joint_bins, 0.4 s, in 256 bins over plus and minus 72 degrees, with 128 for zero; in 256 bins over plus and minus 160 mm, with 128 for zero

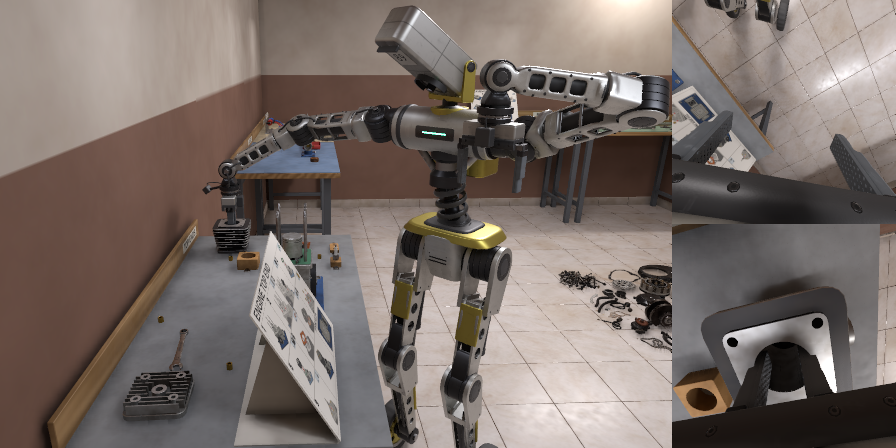R joints 55 81 -94 43 -63 61 0, 275 -708 847, 0 0 -100, -71 -71 0, 31. L joints 144 64 -119 120 -61 98 -128, 331 267 1183, 0 0 -100, 0 100 0, 110. Torso joints 478. Base. Camera 1298 727 1431, -70 -64 -32, -67 74 0

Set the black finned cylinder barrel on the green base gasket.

138 131 134 137 114 138 118 85 128 128 128 128 128 128 128 255 128 128 128 128
